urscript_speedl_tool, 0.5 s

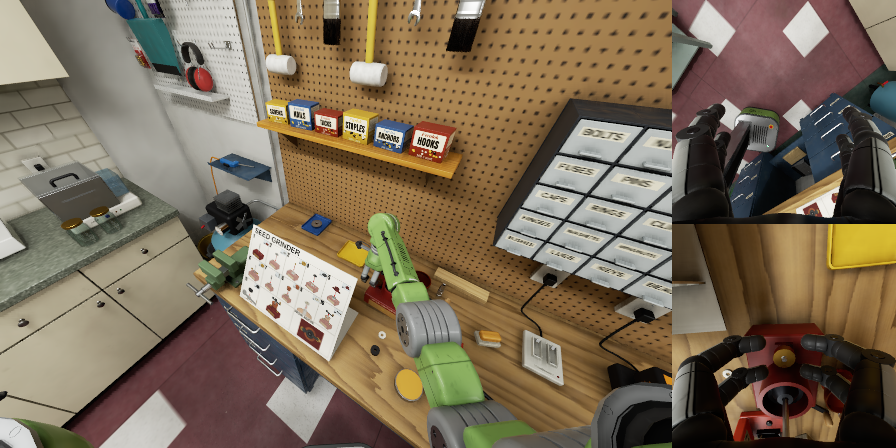R 145 708 503, 1 100 0, 59 -1 81, 34, tips 19 -25 131, 18 25 131, -18 25 131, -18 -25 130. L -671 554 35, 0 100 0, -19 0 98, 126, tips 18 74 147, 18 -74 147, -18 -74 147, -18 74 147. Base. Head -2 42. Camera 805, 0 66 75, 100 0 0

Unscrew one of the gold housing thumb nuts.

speedl(in_tool([-0.003, 0.009, 0.025, 0.01, 0.00, 0.49]), a=5) # right
rq_move(187) # right
set_thumb([0.000, 0.000, 0.000]) # right
set_index([0.000, 0.000, 0.000]) # right
set_middle([0.000, 0.000, 0.000]) # right
set_ring([0.000, 0.000, 0.000]) # right
speedl(in_tool([0.000, 0.000, 0.000, 0.00, 0.00, 0.00]), a=5) # left
rq_move(0) # left
set_thumb([0.000, 0.000, 0.000]) # left
set_index([0.000, 0.000, 0.000]) # left
set_middle([0.000, 0.000, 0.000]) # left
set_ring([0.000, 0.000, 0.000]) # left
set_base([0.000, 0.000, 0.000])
set_head([0.00, 0.00])
